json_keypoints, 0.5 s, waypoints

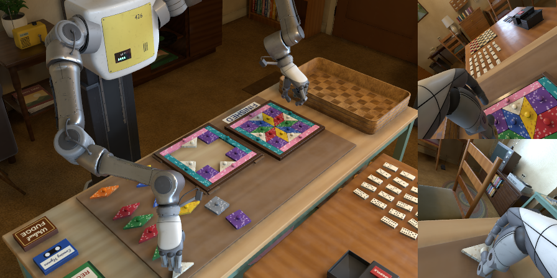R 807 -384 29, 9 2 -100, 70 -71 4, 4, tips 17 36 122, 19 66 124, 7 47 80, -11 43 71. L 616 369 142, 0 0 -100, -100 -9 0, 11, tips 17 -32 122, 18 -70 124, 7 -47 80, -11 -44 71. Base. Camera 1460 -905 1092, -57 56 -60, 70 71 0
{"right": {"points": [796.9, -387.3, 148.5, 798.9, -375.9, 28.5, 815.7, -392.8, 29.5], "thumb": [17.3, 36.1, 122.1], "index": [18.9, 65.7, 123.6], "middle": [6.7, 46.5, 80.1], "ring": [-10.9, 43.3, 71.2]}, "left": {"points": [616.1, 369.2, 261.7, 601.1, 367.3, 141.7, 631.5, 369.9, 141.8], "thumb": [16.6, -31.8, 122.4], "index": [17.9, -70.0, 124.0], "middle": [6.9, -47.1, 79.9], "ring": [-11.1, -43.7, 70.9]}, "base": [0.0, 0.0, 0.000]}

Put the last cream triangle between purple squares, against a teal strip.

{"right": {"points": [796.3, -387.4, 143.8, 800.2, -377.5, 23.9, 814.5, -391.9, 24.9], "thumb": [17.7, 41.5, 121.4], "index": [18.8, 61.1, 122.0], "middle": [6.7, 46.5, 77.1], "ring": [-10.9, 43.3, 68.2]}, "left": {"points": [616.2, 369.4, 261.5, 600.9, 367.6, 141.5, 631.8, 370.3, 141.6], "thumb": [16.9, -31.9, 122.4], "index": [17.8, -70.5, 123.9], "middle": [6.9, -47.4, 79.6], "ring": [-11.0, -43.9, 70.5]}, "base": [0.0, 0.4, 0.000]}
